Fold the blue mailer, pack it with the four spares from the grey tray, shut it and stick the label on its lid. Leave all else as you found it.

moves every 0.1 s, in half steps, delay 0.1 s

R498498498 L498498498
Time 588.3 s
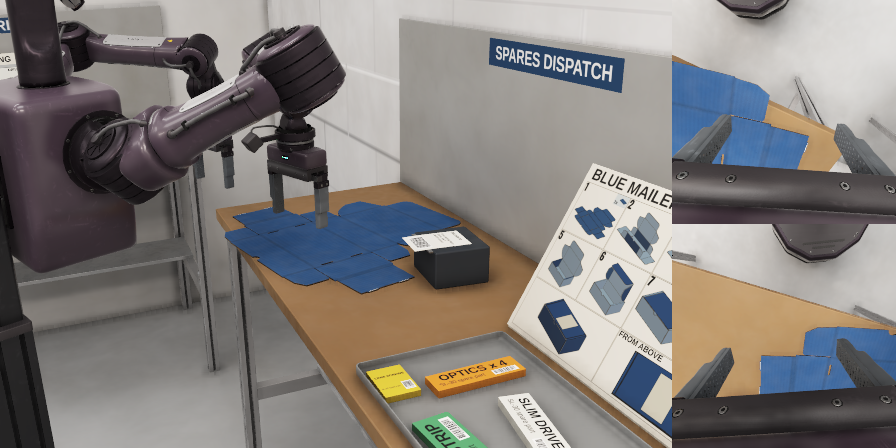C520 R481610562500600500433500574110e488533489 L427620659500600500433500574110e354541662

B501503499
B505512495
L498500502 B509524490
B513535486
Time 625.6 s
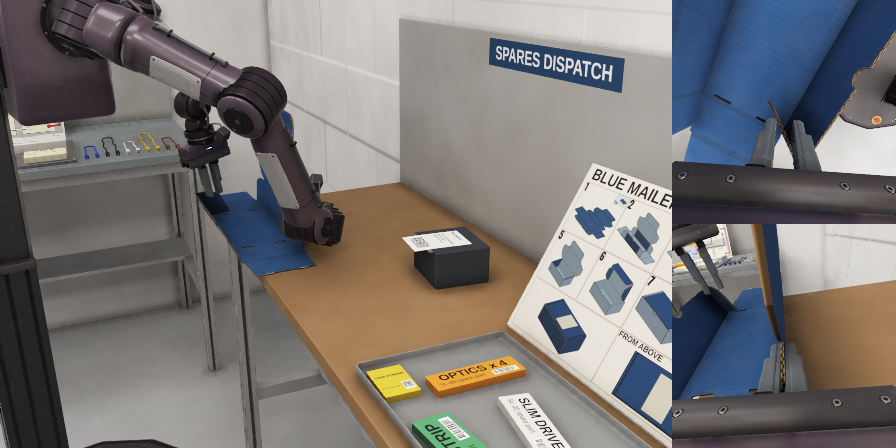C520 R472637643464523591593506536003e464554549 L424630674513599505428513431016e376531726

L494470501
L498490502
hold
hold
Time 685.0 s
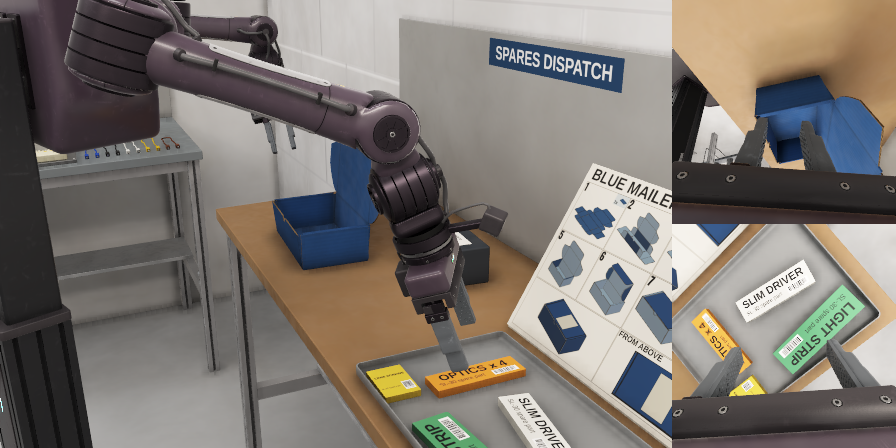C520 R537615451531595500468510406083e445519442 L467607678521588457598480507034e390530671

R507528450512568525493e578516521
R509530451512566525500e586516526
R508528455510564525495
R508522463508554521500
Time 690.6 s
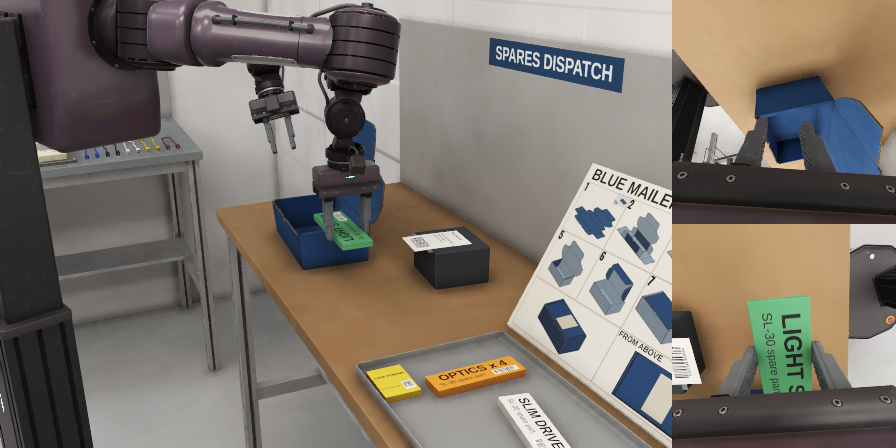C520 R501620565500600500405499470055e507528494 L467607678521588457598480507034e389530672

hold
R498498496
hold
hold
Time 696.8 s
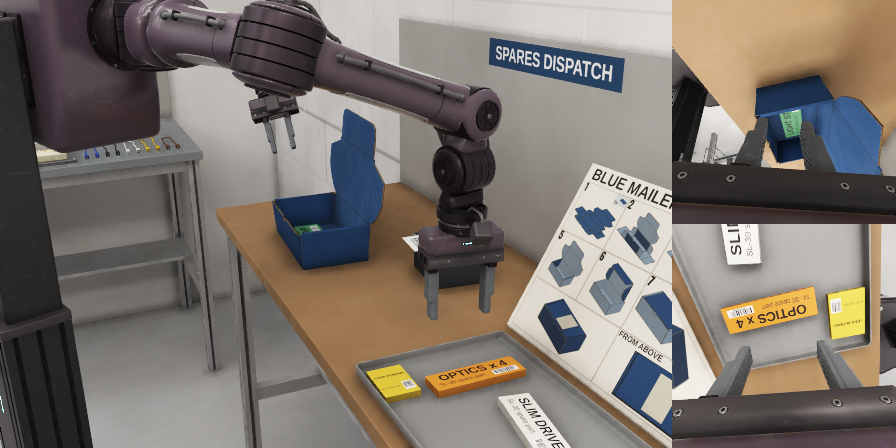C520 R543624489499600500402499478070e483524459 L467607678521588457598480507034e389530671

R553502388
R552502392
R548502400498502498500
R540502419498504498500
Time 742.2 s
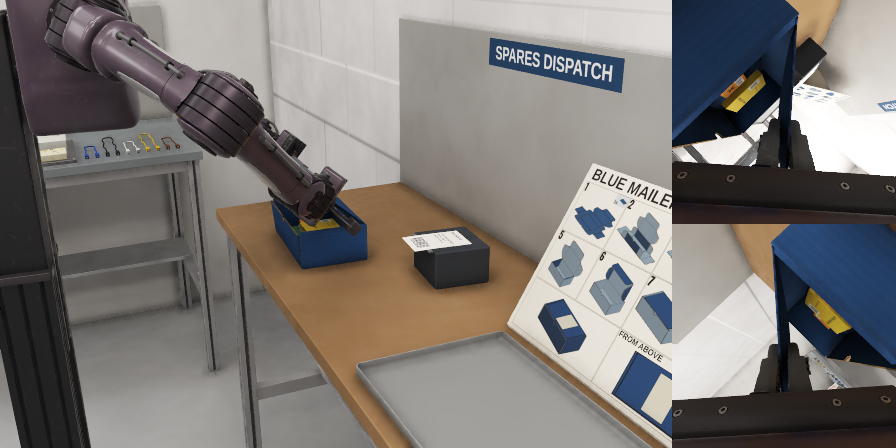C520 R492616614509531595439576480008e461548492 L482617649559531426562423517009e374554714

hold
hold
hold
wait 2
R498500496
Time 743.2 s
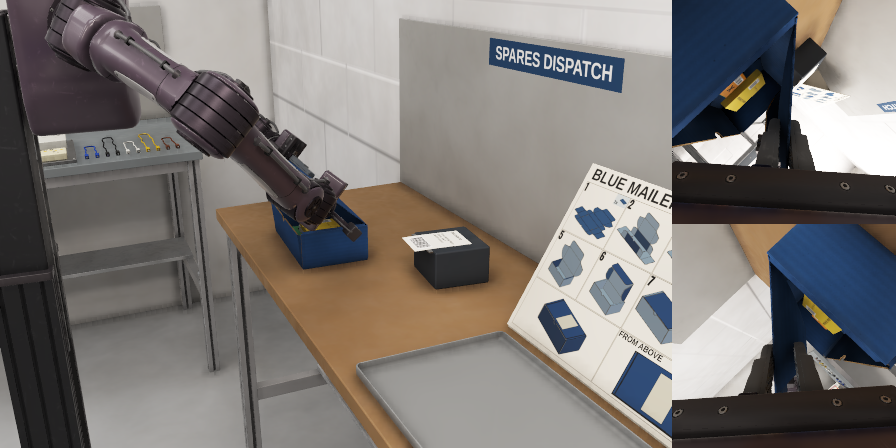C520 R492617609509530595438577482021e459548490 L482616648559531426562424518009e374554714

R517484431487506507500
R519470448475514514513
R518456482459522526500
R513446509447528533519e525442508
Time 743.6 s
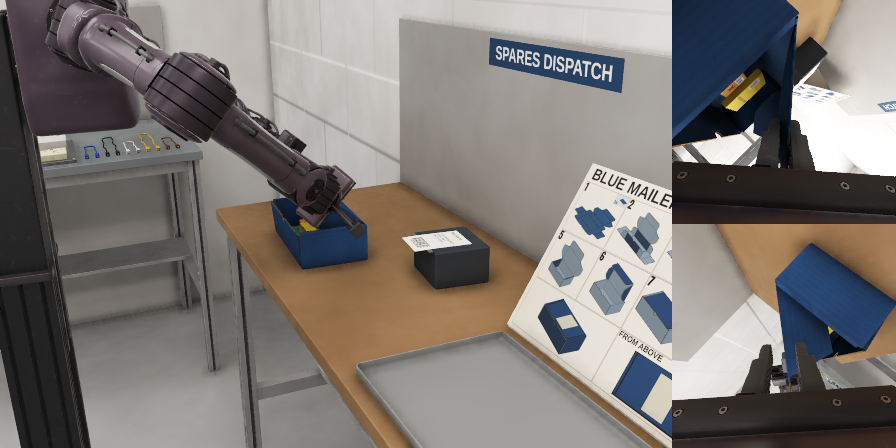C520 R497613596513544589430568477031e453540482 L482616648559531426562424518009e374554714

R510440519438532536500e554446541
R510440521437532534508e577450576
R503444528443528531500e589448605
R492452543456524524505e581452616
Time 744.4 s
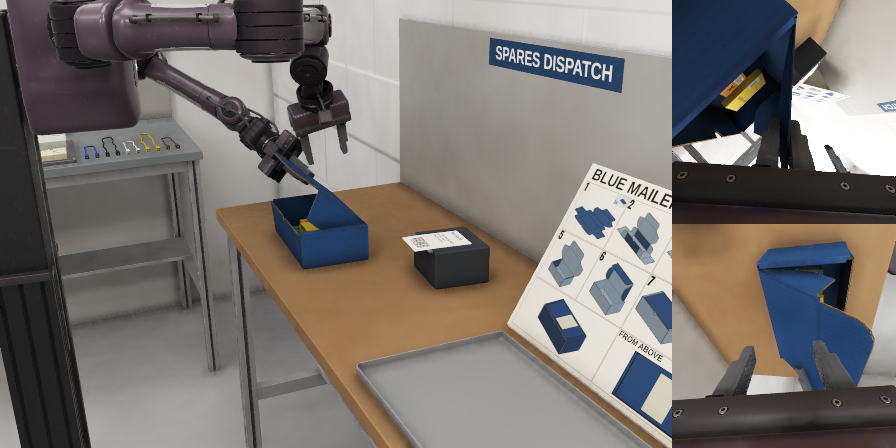C520 R492594616511590542405522476061e476522511 L482616648559531426562424518009e374554714

R444494587e518500588
R451498570e511504575
R459518532e506510543
R466536499
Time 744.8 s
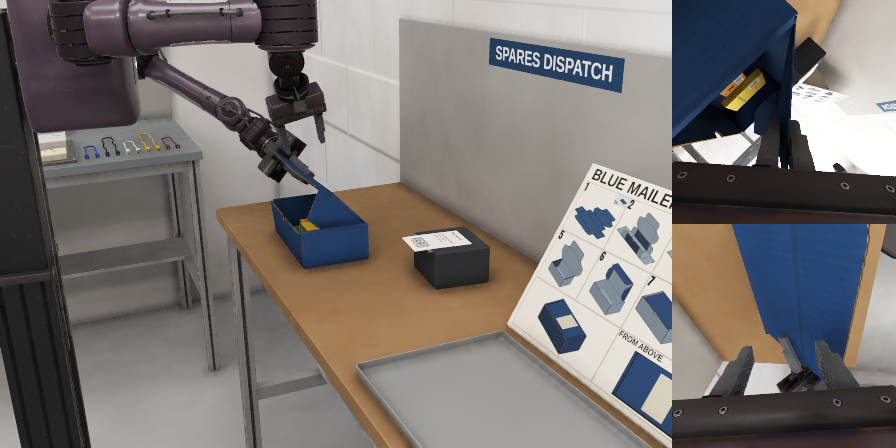C520 R480595634511590542405522476065e481521531 L482616649560531426562424518009e375554714

R471542487
R475548488
R489554493
R502556496500498500495
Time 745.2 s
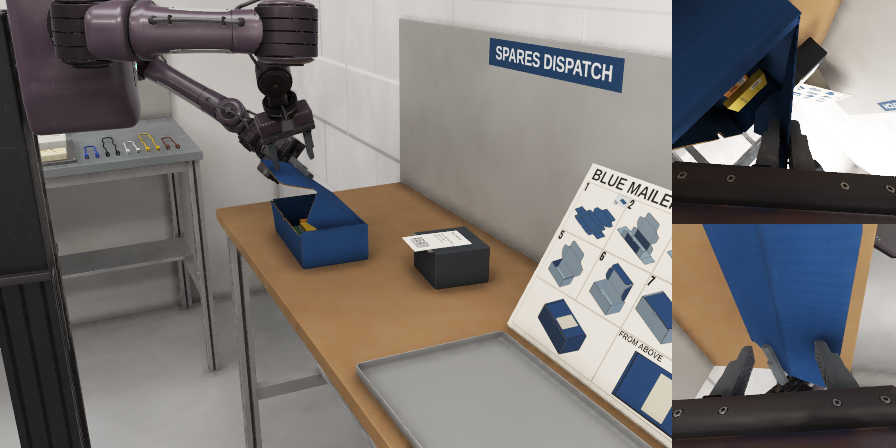C520 R475604633511590542405522477064e481526532 L481617649559531426562423517009e374554714

R520550502
R532542505500500498482
R532528505501500492500
R524514502503498484472
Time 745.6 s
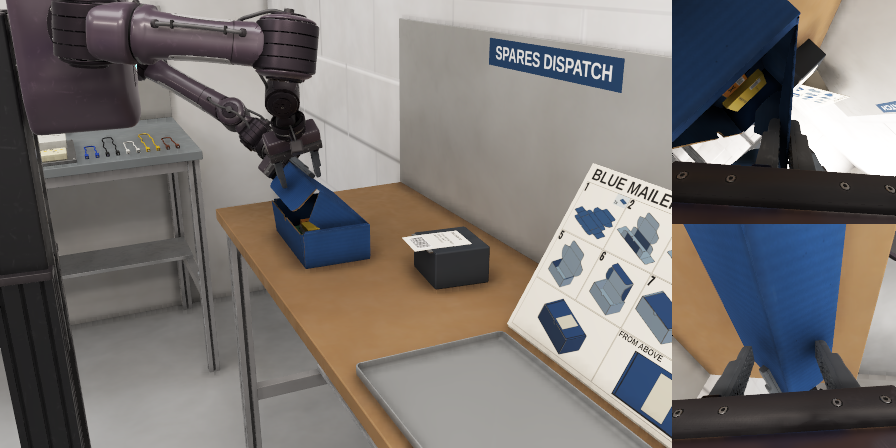C520 R479614634510590542406522476058e480532532 L482617649560531426562423518009e375554714

R510504501506496476500e500498500
R492502495507496472500
R488500495507496472500
R488500495506496476500
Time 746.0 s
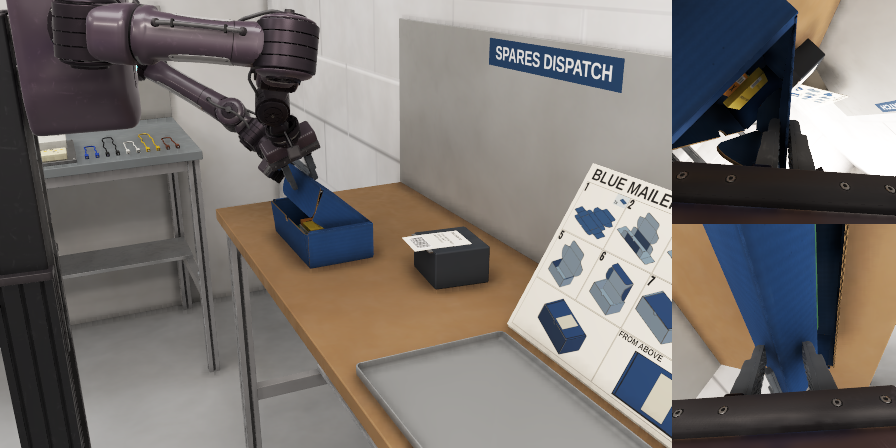C520 R480614634525585546411539475038e480532532 L482617649560531426561423518008e374555714

hold
hold
R496502498500500498500 L498498496
R494508497503500492500 L496502496501498492500
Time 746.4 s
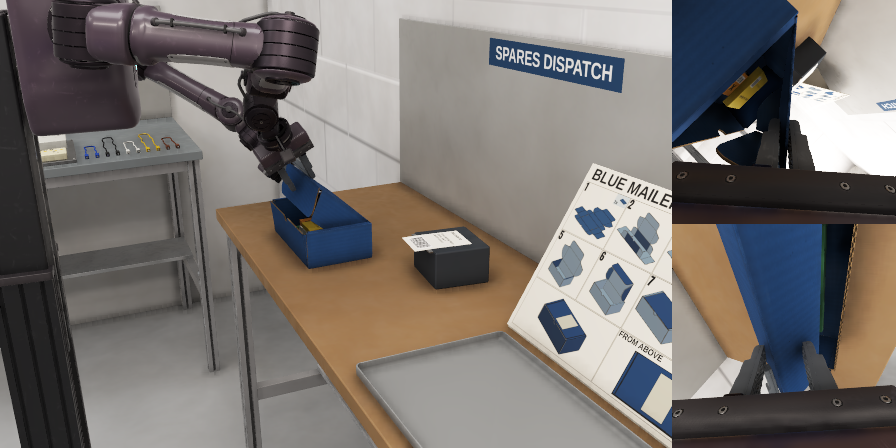C520 R479614634531582548415547475039e480532531 L482616649559531426562424518008e374554714

R490514497505498486500 L493506493503498486500
R488518495506498482500 L491508493504500482500
R486520495506500480500 L489510493506500480500
R488522497506500478500e501508512 L489512493506500478500
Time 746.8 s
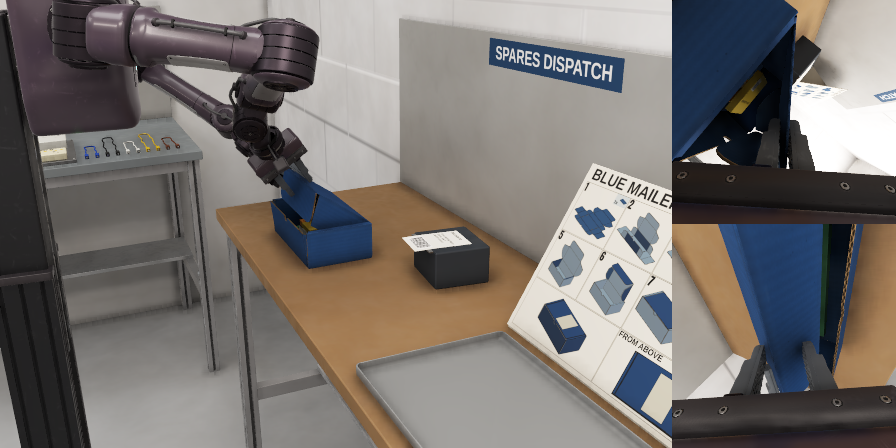C520 R477617634540576551421557476039e480534531 L480618649563526427553417516008e373555713

R488522497508498479500 L491512493504500478500
R490520497506498480500 L493510493504502480500
R494516497505500484500 L493508493503500484514
R496510498 L495504493501500492500
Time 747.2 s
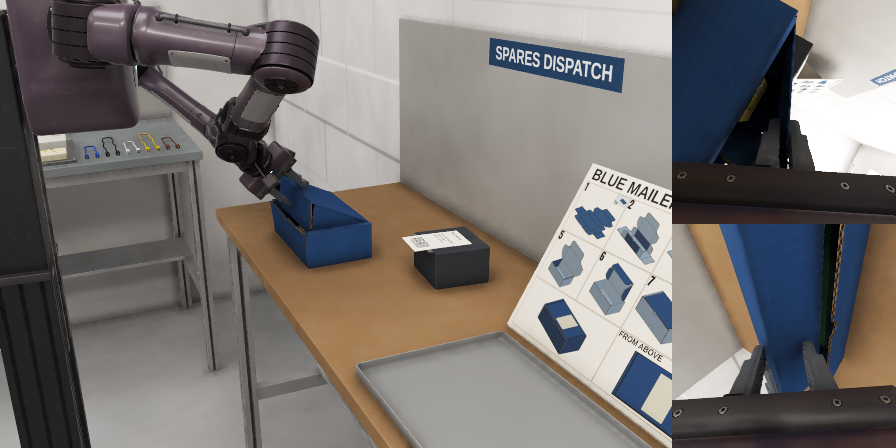C520 R475621633551567554431569479039e480535535 L479621648566520428540409511008e372558712

R498504498500498498500
hold
R500500498 L498500498500500500500
hold
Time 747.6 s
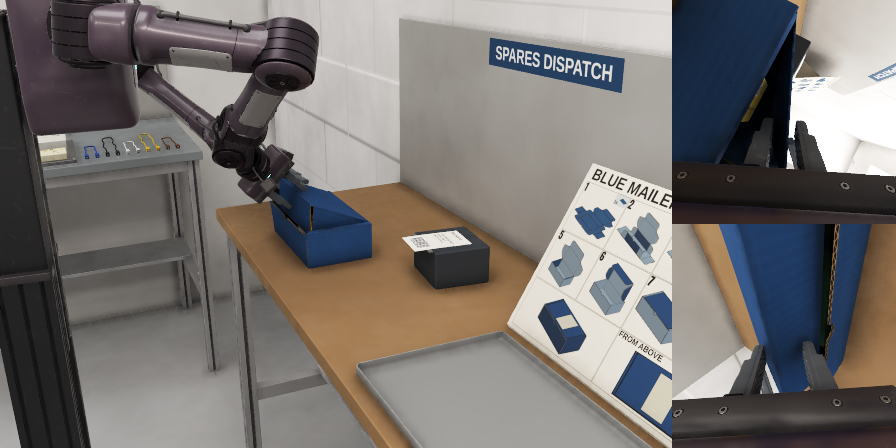C520 R475622633552566555432571480039e480535537 L478622647567519428538408511023e372559711

hold
hold
L500498500
hold
L498498502
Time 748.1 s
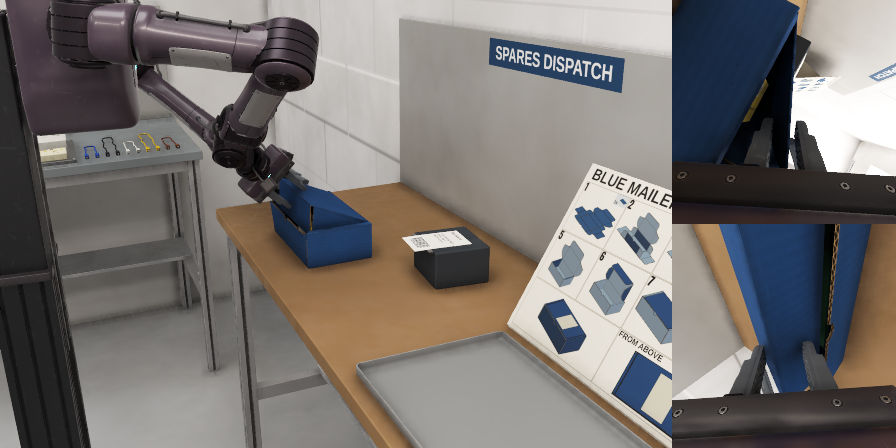C520 R475622633552566555432571480039e480535537 L478622648567519428538408511023e372559711

L490496521
L482494542
L477492556
L474490560
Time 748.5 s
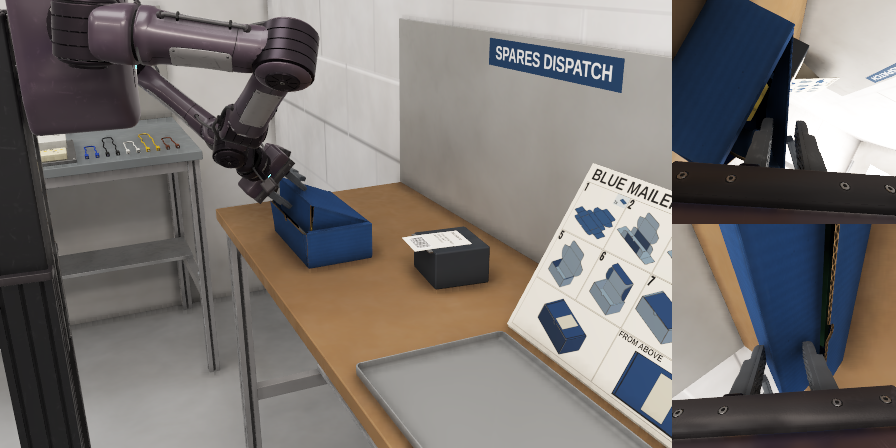C520 R475622633552566555432571480039e480535537 L476621654567519428538408511023e370557713

L477492552
L480494542
L488496523
L495498506
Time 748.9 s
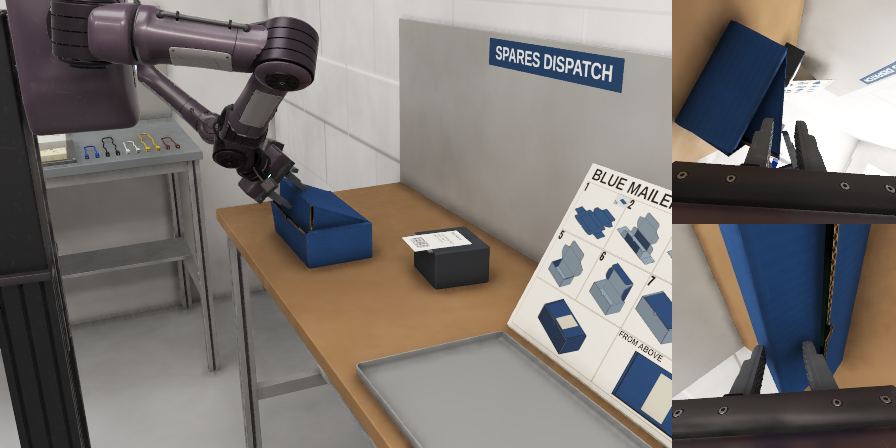C520 R475622633552566555432571479039e480535537 L472620666567519428538408511022e366551715

hold
hold
hold
hold
L501498494
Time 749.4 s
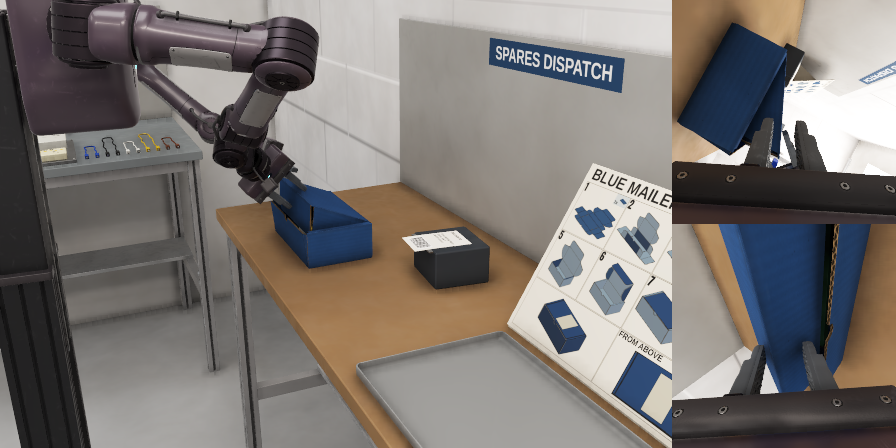C520 R475622633552566555432571479039e480535537 L471620666567519428538408511022e366551715

hold
L498498496
hold
hold
R494504499496506524500
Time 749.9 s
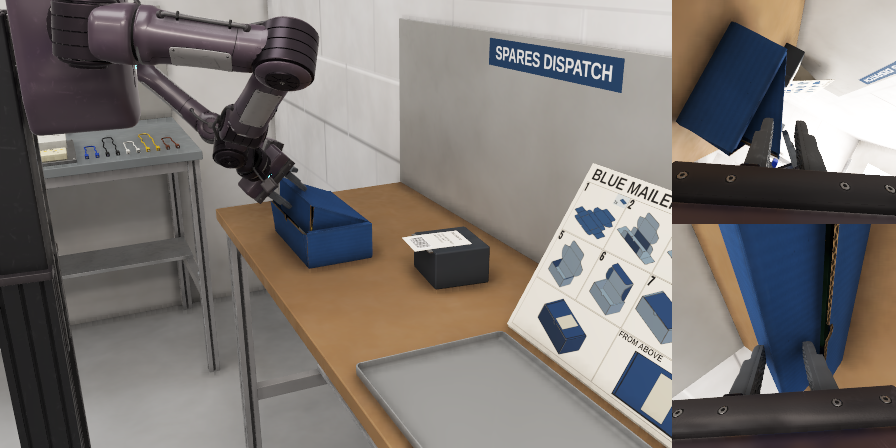C520 R475622633552566555432570479039e480535536 L472620665567519428538408511022e366551715

R490506499493514550500e488554459
R491508493489514555500e492534483
R493508493481506548500
R489512493472498542500
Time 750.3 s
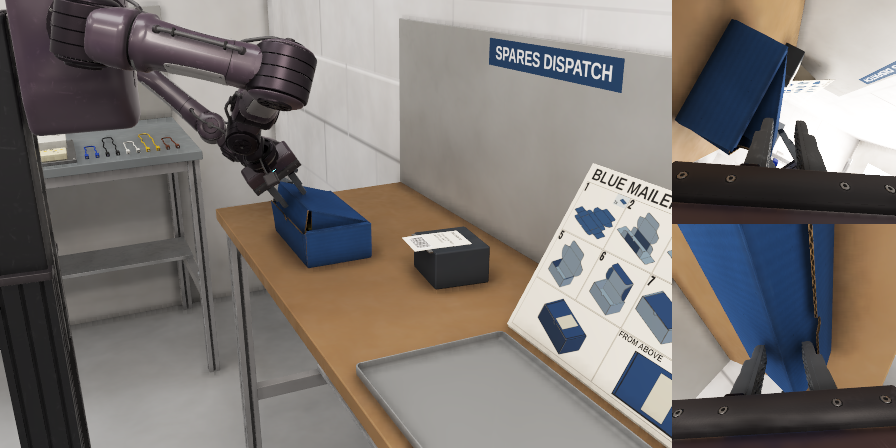C520 R474623633535580549414548482038e478542531 L472620665567519428538408511022e366551715

R488514495461498532500
R490512495456500524500
R492512495458500520500e493482600
R492514495464500517500e489472593 Le508498501
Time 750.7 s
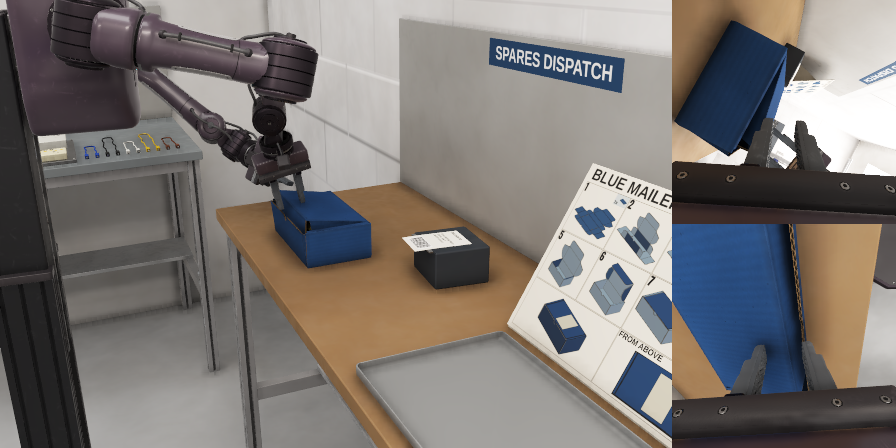C520 R472626632512596524405518473037e478541545 L472620666567519428538408511022e366551715

R494514495471500513500e484474585
R498512496479500510500e484480565
R498512498489500505500e490482537
R500508498e496488518
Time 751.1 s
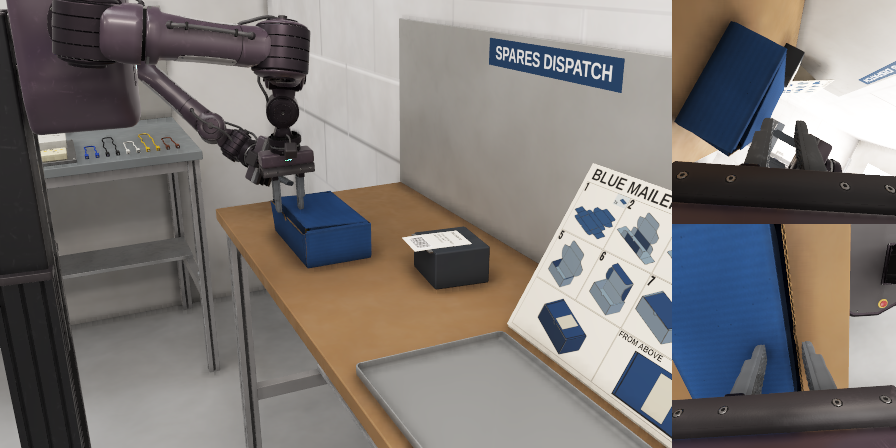C520 R471629632501600501404501471037e476535562 L472620666567519428538408511022e367550715

R500502498e497500506
R500488496e500496500 L497494508501496508504
R500458496e504466498 L489490527508490527500
R512438483503500494503e511444485 L482484546512482541500
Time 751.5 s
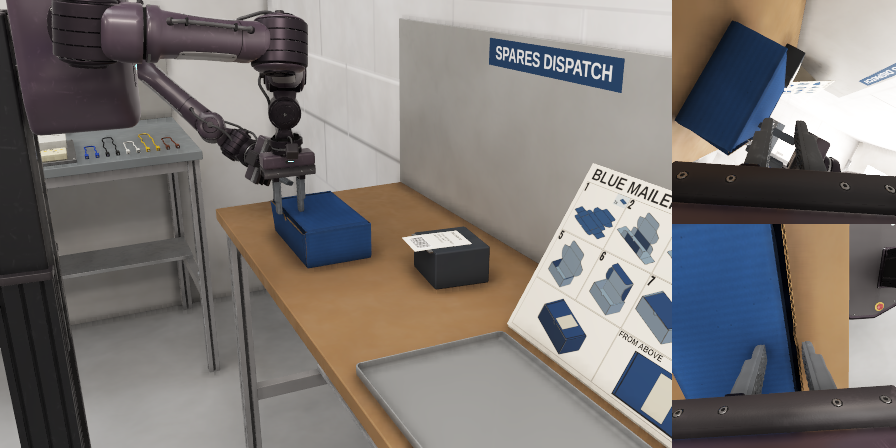C520 R472629632500600500404500471037e476533563 L472620666567520429540409512022e366549715

R534444455506500480503e519446452 L479480554513478549500
R555464429509502469503 L481482552515478554500
R573478412512502463503 L488482545515480554500
R579488405510502461493 L497484528513480553500
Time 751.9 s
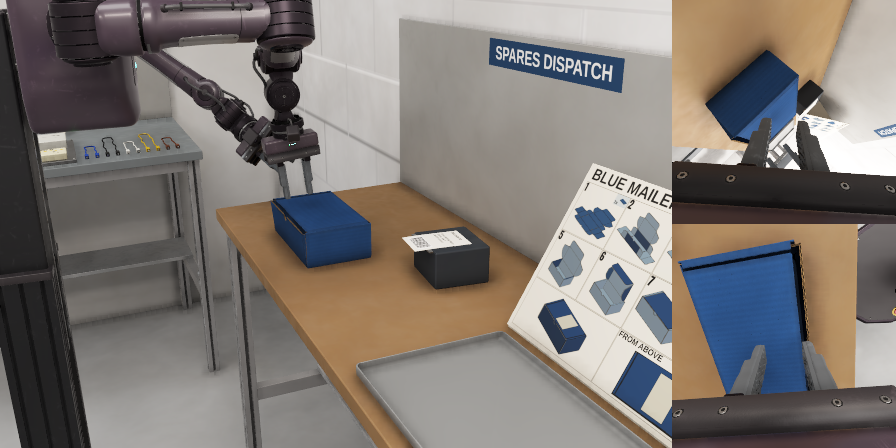C520 R479618624514599504405514472040e479522553 L468616678564551443568428512026e361533719

R579488407512502459500e505482406 L512484499513478553500
R579488409512502459492e497482405 L525486470515478554505
R577488407512502459500e491490401 L537486445515478554500
R577488407512502459500e482494396 L547486430513480553500
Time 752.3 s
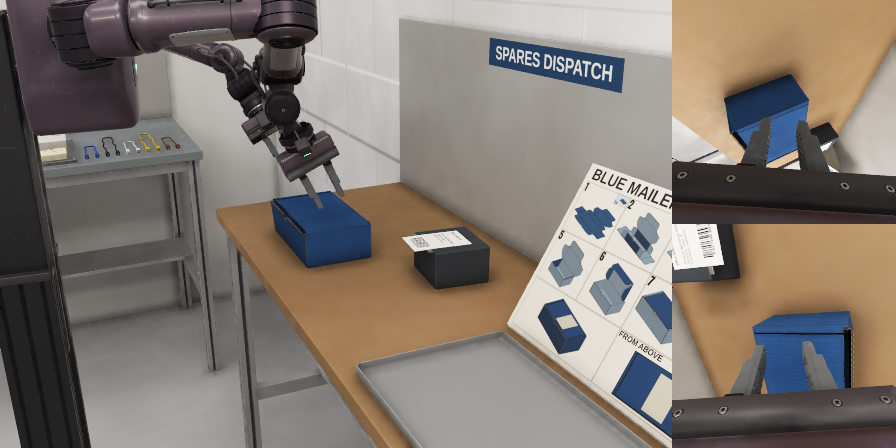C520 R497616603543589512414545476032e480518530 L470613679546579459589459519026e367536719

R577490409512502459500e472502393 L547486424513482549500e670554462
R568492418510500463500e462518392 L543488432512484543505e661512457
R553490433507500471500e459524406 L533490445511488535497e630486458
R533492453506502478503e468518437 L520492462508492525500e594476465
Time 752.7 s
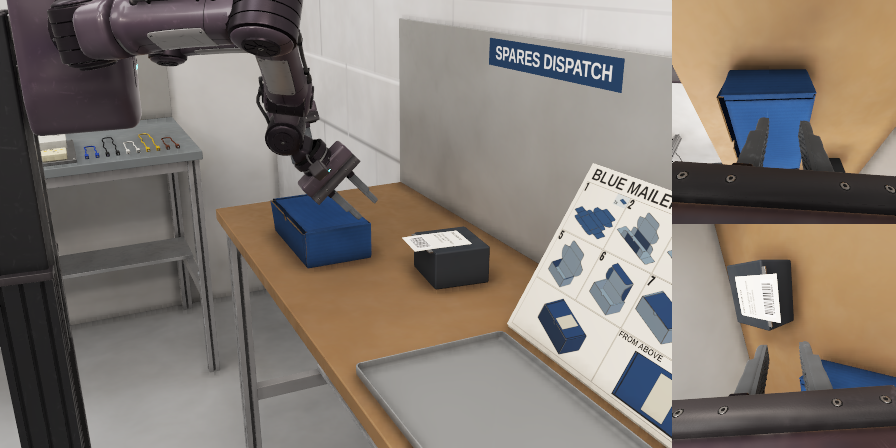C520 R514614584568571518431570482032e474519506 L480611665519594472595491531031e399547713

R514494479e487510473 L506494482
L498498498502498502500
R497496506500500500495 L496500504
hold
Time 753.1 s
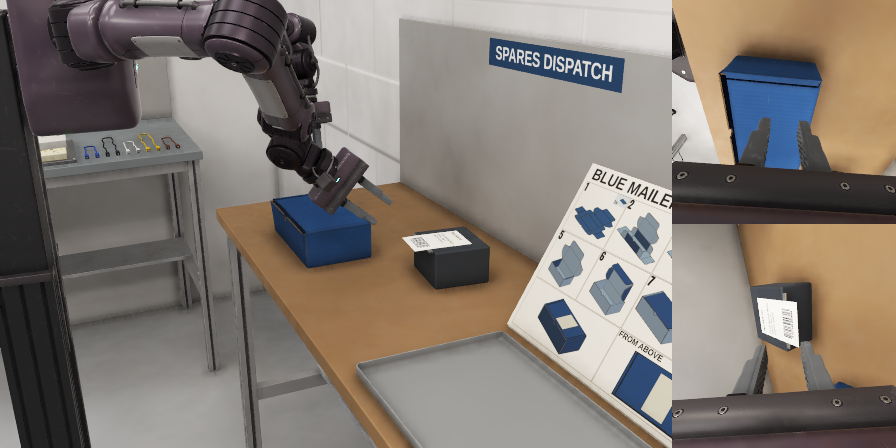C520 R518613577574564519438577485035e470521497 L483610660509597476594500535029e411544708

hold
R498500498500498500505
hold
hold
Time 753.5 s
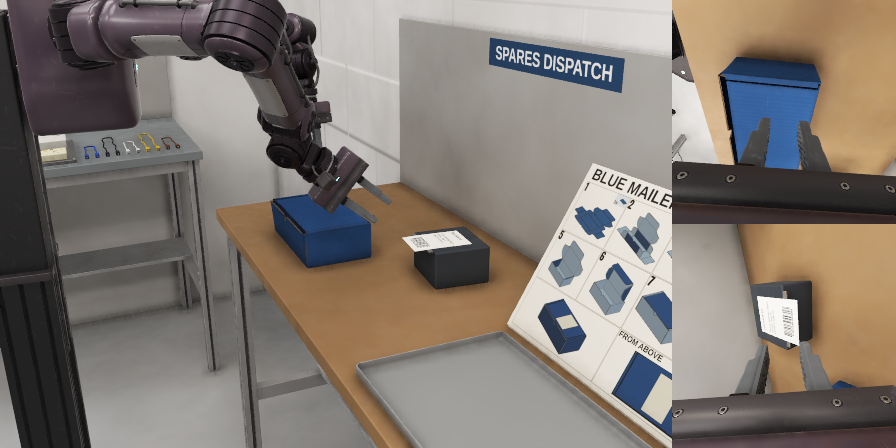C520 R518613578574565519437576484030e469521497 L483610660509597476594500535029e411544708

hold
hold
hold
hold
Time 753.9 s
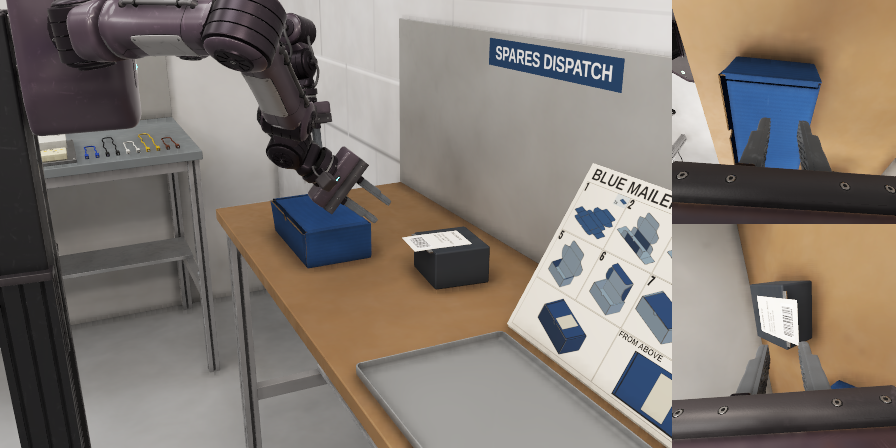C520 R518613578574565519437576484030e469521497 L483610660509597476594500535029e411544708

hold
hold
L496498502
R496498498
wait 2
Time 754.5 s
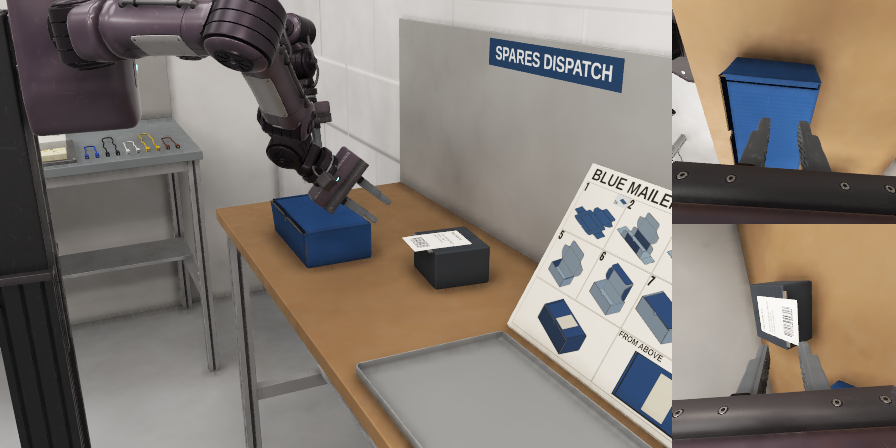C520 R518613578574565519437576484030e469521497 L483610661509597476594500535029e411544708

R520526506500502498500e511526515
R539552510e514548521
R545560512e513550527
R543556512502502500500e511548529
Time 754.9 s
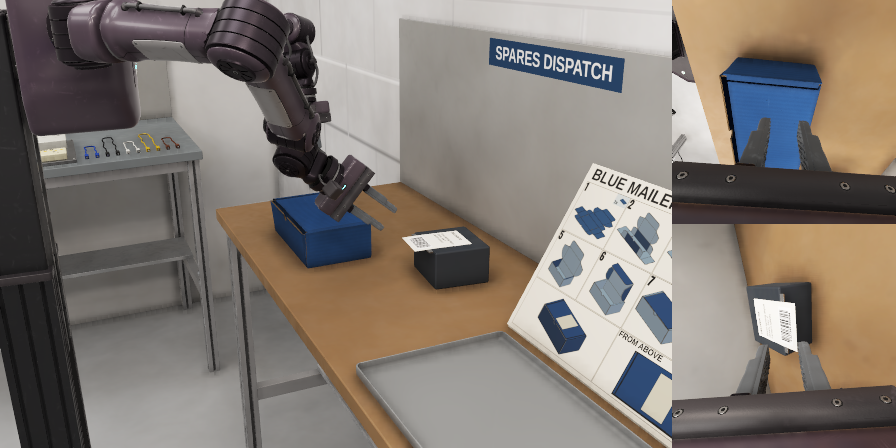C520 R522618579575564518438577484030e471526500 L482610661509597476594500535029e411544708

R531546509e506544523
R524534506e504534518
R526518506e508518523
R528504507500500500470
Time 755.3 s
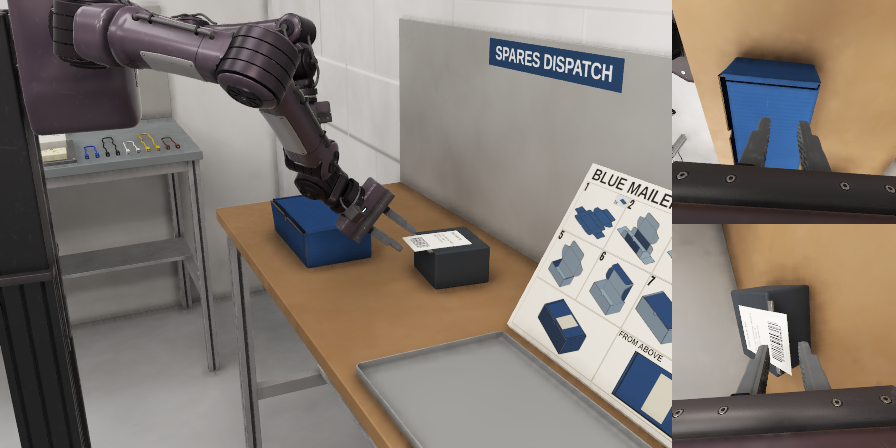C520 R531629581575564518437577486030e472535504 L483610661509597476594500535029e410544708

R518486504
R504476500
R494484497
R494498497500500498500
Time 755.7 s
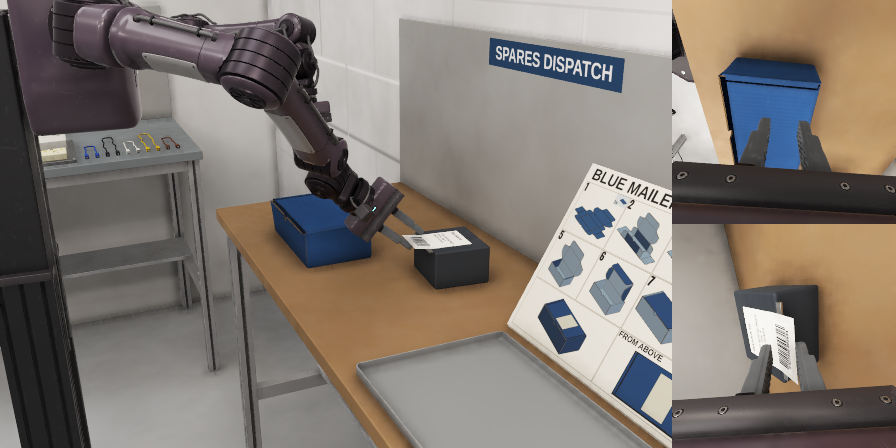C520 R534628581574565518437576485017e473535505 L483610661509597476594500535029e411544708

R490512497
R484520497
hold
hold
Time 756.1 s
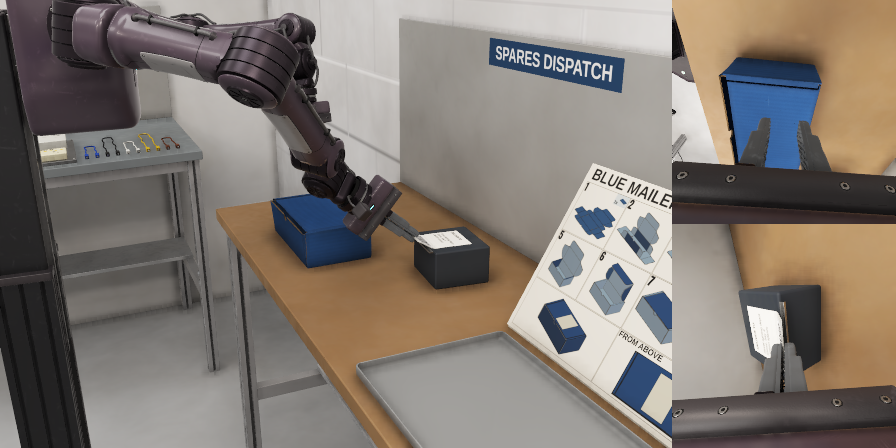C520 R534628581576563518439578486002e472535505 L483610661509597476594500535029e411544708

hold
R490506499
R488492499
R486474497
R476456496
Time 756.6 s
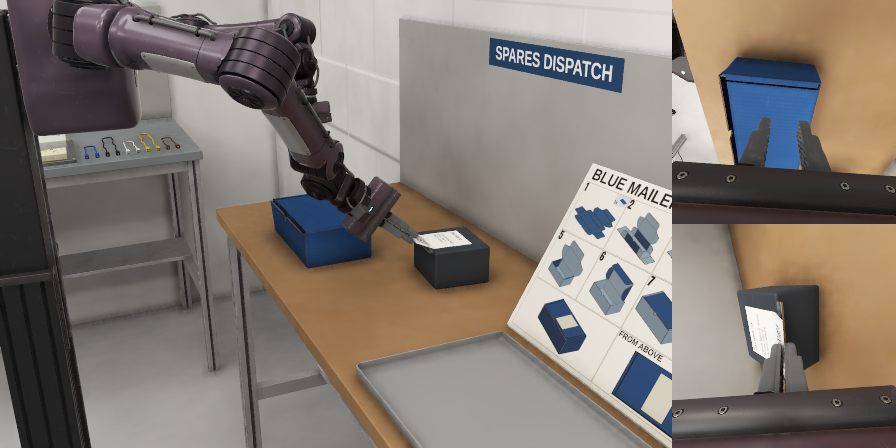C520 R534627581576563518439578486001e472535504 L483610661509597476594500535029e411544708

R474438494
R472436493e488478477
R472440493e488480477
R476446494e488484481
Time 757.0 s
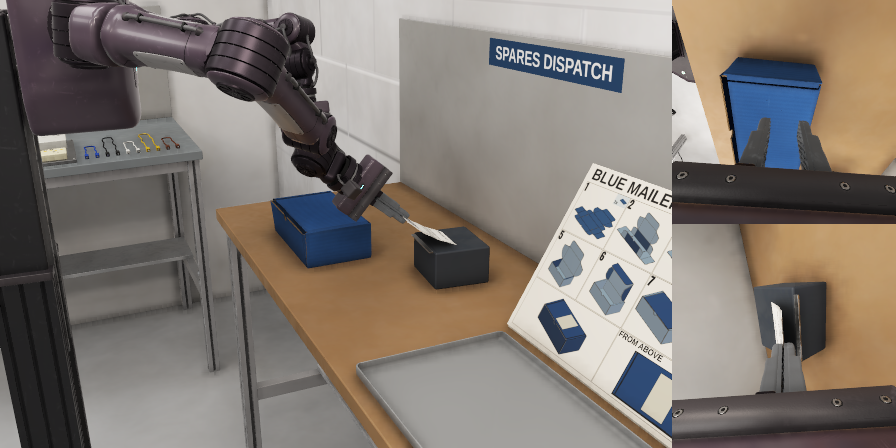C520 R528616580575564518438577485000e469530498 L482610660509597476594500535029e410544709

R478456494e491486485
R486474497
hold
hold
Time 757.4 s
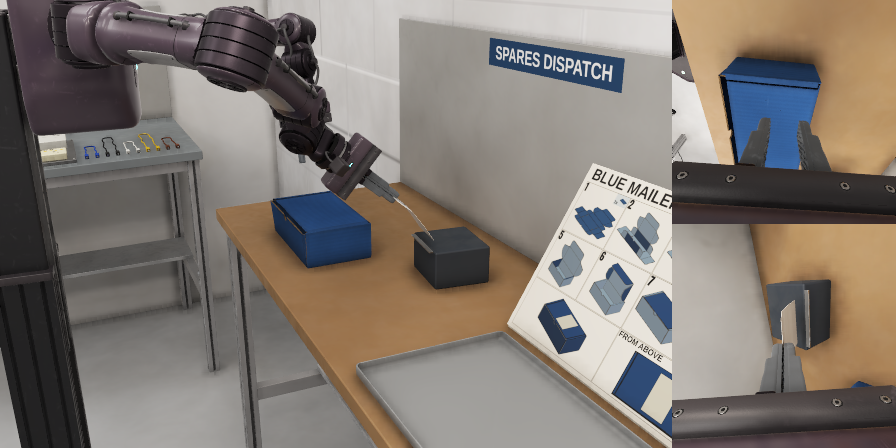C520 R524607579575564518438577485000e467527494 L483610661509597476594500535029e411543708

hold
hold
hold
R482494520500494502500
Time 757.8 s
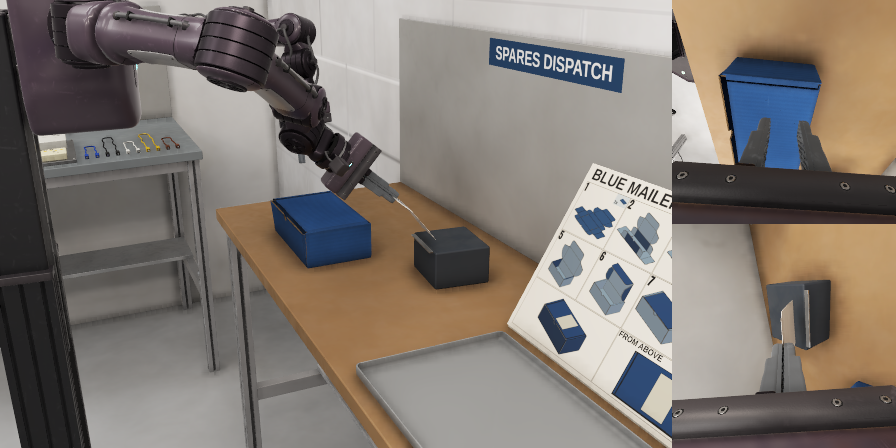C520 R524607579575564518438577485000e467527494 L483610661509597476594500535029e411543708

R464488543497486506500
R452486560497482510500
R445484571495480510500e530498545
R438484581495480510500e537498560
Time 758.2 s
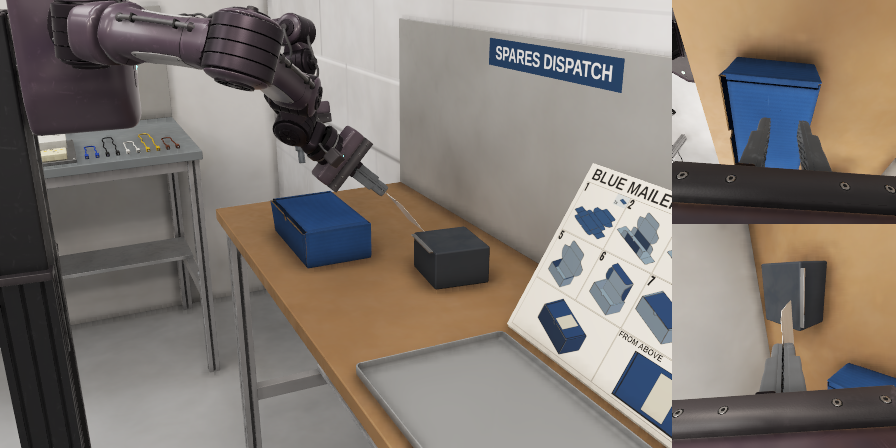C520 R518605587570568524436574479000e469528497 L483610660509597476594500535029e411543708

R431486588497482508500e535504574
R425496593500490498500e539520594
R423506595505500488500e531542619
R423514597508508483500e519574640
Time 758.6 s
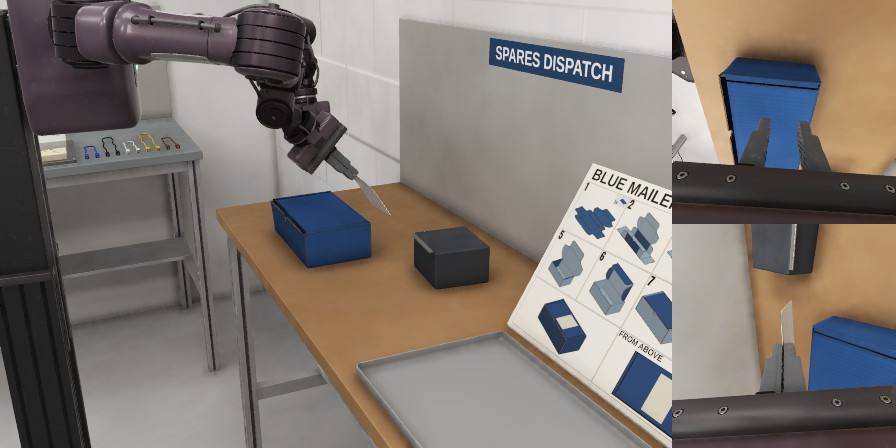C520 R504603606564570530437571469000e477529513 L483610661509597476594500535029e411544708

R425516595508512479500e490618648
R425522587510512479500e455654614
R433532568510510483500e441630571 L499502494
R447552527505506488500e472546542 L507510472e523492488
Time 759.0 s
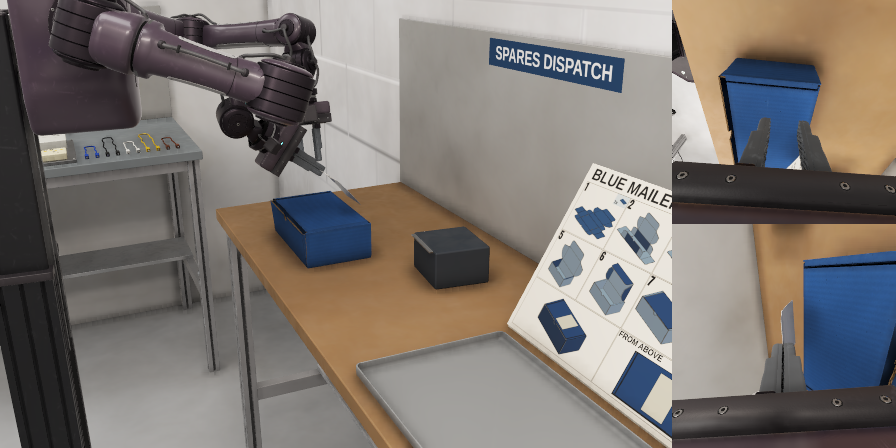C520 R488607628575559530446581478000e474554542 L483610661509597476594500535029e411544708

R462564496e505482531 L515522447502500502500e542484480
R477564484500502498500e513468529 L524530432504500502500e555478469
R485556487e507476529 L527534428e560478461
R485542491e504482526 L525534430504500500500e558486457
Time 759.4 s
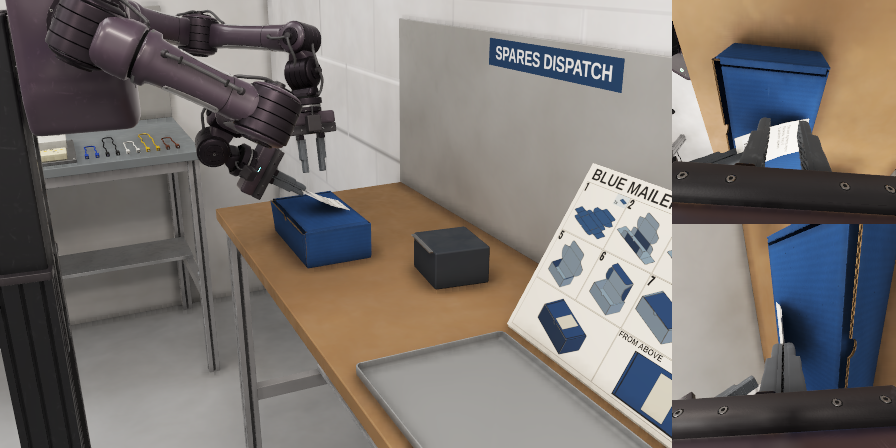C520 R479620631579554529449584482000e471559549 L486615652508597477594501535029e418541705

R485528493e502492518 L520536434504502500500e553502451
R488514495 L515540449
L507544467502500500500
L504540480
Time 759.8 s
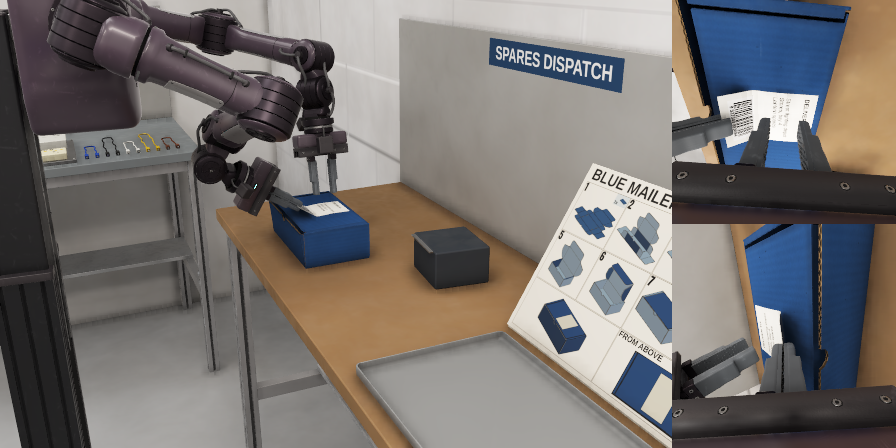C520 R477626630579554529450584482000e470558553 L491622639507598479594501534029e428540695

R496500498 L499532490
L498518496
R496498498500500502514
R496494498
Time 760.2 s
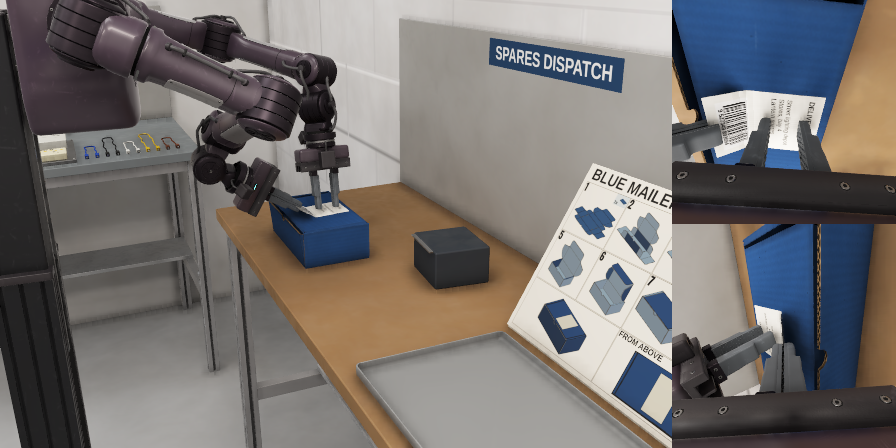C520 R477627630580553528450584482000e471558553 L492629636507598480594500534028e430543692

R496488498
hold
hold
hold
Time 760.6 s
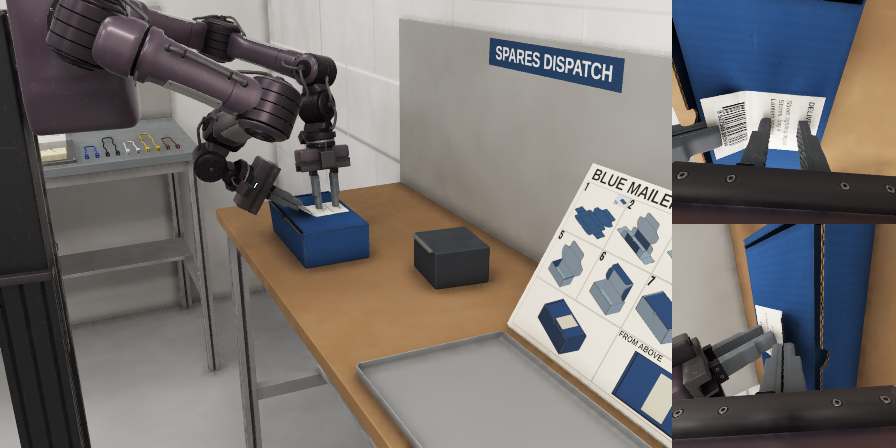C520 R477626630579554528449584481007e471558552 L492629636507598480594500534028e430543692

R495494493
R498492474
R501488452500496500510
R508484438497490506500
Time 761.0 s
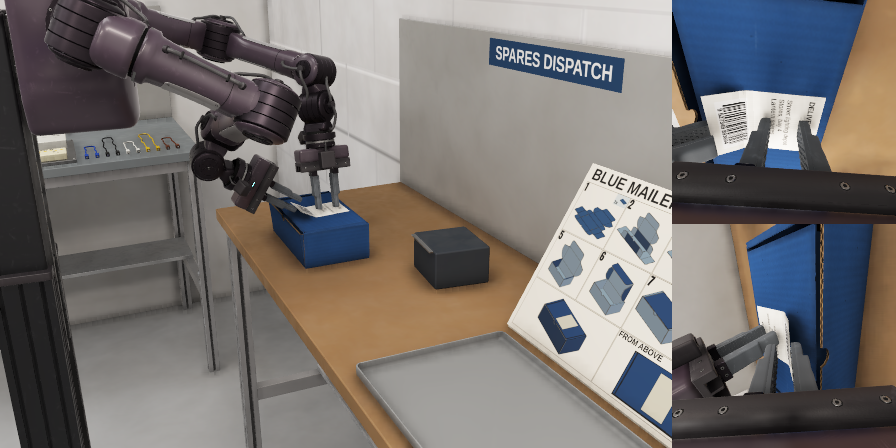C520 R476625628579554528449584482014e471559549 L492629636508598480594499534028e430543692

R518484433495484514500
R524484432493482515515e548336482
R534482435488482517500e527326472
R538478437488482519500e510338457
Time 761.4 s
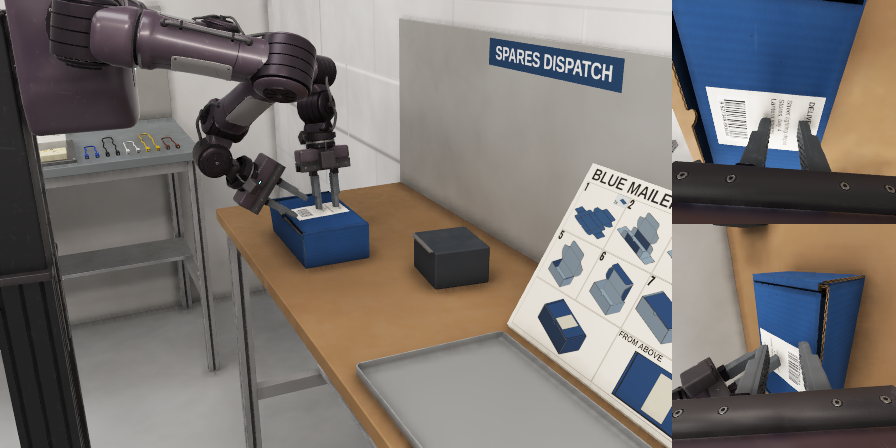C520 R479621614571561535445579473038e480536543 L492629636508598481594500534028e430543692

R544474438488482519517e491366429 L494506495
R555466431486480519500e475406377 L485492493
R565456426486478521519e457448335 L473476489
R567452426486478521500e445482338 L459476484
